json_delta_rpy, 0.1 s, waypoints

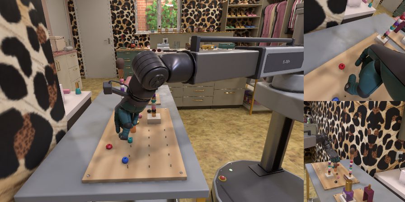R 807 141 38, 22 18 -96, 19 -97 -14, 10, tips 18 27 104, 17 68 105, 6 36 86, -8 31 78, -18 32 70. Base. Camera 808 599 316, -20 -91 -35, -98 22 -2

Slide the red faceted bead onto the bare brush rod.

{"arm": {"position": {"x": 15.2, "y": -6.5, "z": -16.2}, "rotation": {"roll": 0.1, "pitch": -0.4, "yaw": 0.2}, "grip": 0.09, "thumb": {"thumb_x": 0.0, "thumb_y": 0.1, "thumb_z": 0.0}, "index": {"index_x": -0.1, "index_y": 0.0, "index_z": 0.8}, "middle": {"middle_x": 0.4, "middle_y": -0.1, "middle_z": 0.3}, "ring": {"ring_x": 0.0, "ring_y": -0.1, "ring_z": -0.3}, "little": {"little_x": 0.3, "little_y": 0.2, "little_z": 0.5}}, "base": {"forward": 0.3, "left": 0.0, "turn_left": 0.0}}
